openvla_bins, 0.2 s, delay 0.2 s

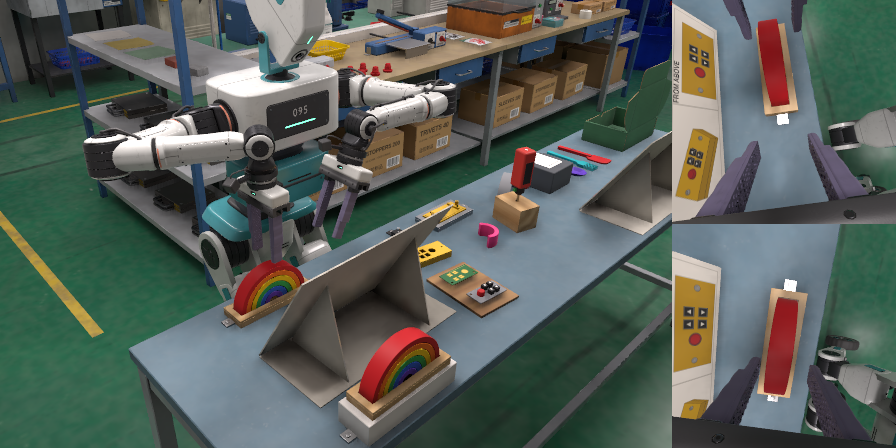R -155 59 1344, 0 87 50, -67 -37 64, 61. L -20 8 1447, -30 93 22, -67 -37 64, 62. Base. Camera 865, 0 -87 -50

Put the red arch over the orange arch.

127 108 133 128 128 128 122 128 128 128 128 128 128 124 128 128 128
